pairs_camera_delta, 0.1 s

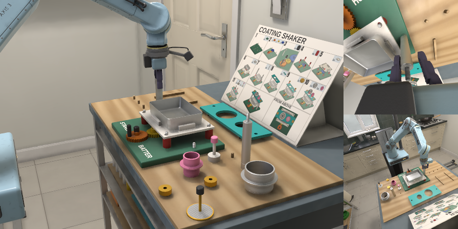R -37 -93 1201, 5 92 38, -19 -37 91, 34. Camera 1367, -2 -93 -38

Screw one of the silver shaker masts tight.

position x=-2 y=-2 z=+0 rotation rx=+0.2 ry=-0.4 rz=+0.1
